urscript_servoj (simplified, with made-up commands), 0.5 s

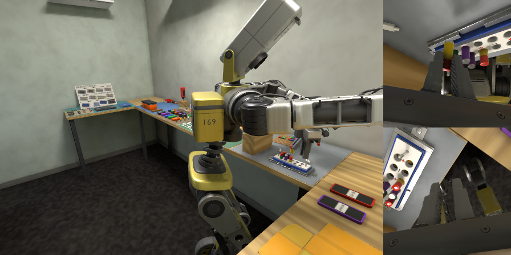R joints 99 25 -103 120 -88 79 -74, 330 -50 120, 1 0 -100, -21 -98 0, 16. L joints 90 22 -109 79 -62 95 38, 388 112 76, -54 8 -84, -24 -97 7, 12. Torso joints 394. Base. Camera -160 -718 498, 4 94 -33, 100 -6 -4
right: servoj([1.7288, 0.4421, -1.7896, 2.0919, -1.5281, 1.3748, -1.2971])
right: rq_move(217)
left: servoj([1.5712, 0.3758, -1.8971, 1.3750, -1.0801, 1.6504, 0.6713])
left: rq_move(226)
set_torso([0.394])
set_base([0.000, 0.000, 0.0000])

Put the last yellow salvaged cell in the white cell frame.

left: servoj([1.4835, 0.1616, -1.9023, 1.1187, -0.9531, 1.7907, 0.7591])
left: rq_move(254)
set_base([0.000, 0.000, -0.0004])
